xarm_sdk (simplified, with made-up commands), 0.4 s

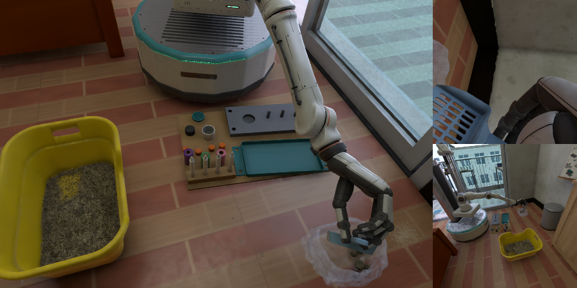R 927 448 238, 85 -10 -52, 22 96 17, 16, tips 20 46 177, 31 83 180, 6 83 180, -15 59 157, -32 63 143. Base. Camera 1213 119 895, -62 -2 -78, -9 100 4
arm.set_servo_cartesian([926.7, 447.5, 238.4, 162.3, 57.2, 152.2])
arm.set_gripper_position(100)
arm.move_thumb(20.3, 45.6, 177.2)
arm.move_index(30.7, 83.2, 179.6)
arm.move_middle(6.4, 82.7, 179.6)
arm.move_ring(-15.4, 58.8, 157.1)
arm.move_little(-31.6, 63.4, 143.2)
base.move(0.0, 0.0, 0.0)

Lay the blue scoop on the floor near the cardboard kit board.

arm.set_servo_cartesian([921.9, 439.5, 320.2, 161.4, 56.7, 151.1])
arm.set_gripper_position(9)
arm.move_thumb(22.4, 70.2, 169.3)
arm.move_index(29.2, 70.5, 176.0)
arm.move_middle(6.7, 71.6, 174.8)
arm.move_ring(-15.4, 58.9, 157.2)
arm.move_little(-31.8, 63.4, 143.1)
base.move(0.1, 0.0, 0.0)
